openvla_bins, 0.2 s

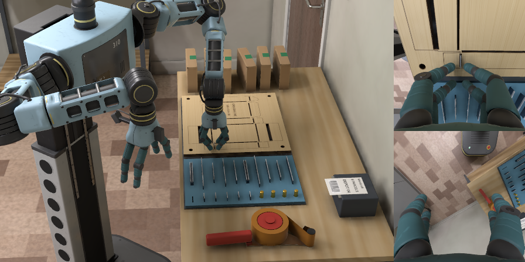R -120 82 1433, 1 82 57, 53 -49 69, 112, tips 19 -66 131, 19 66 131, -19 66 131, -19 -66 131. L 59 43 2048, 2 82 57, 100 -4 2, 14, tips 19 15 131, 19 -15 131, -19 -13 131, -19 13 131. Base. Camera 2056, -2 -82 -57

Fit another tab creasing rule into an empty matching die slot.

128 128 128 128 128 128 255 128 128 128 128 128 128 128 128 128 128 128 128 124 142 99 128 128 128 32 128 128 128 128 129 128 128 128 128 128 128 128 128 128 128
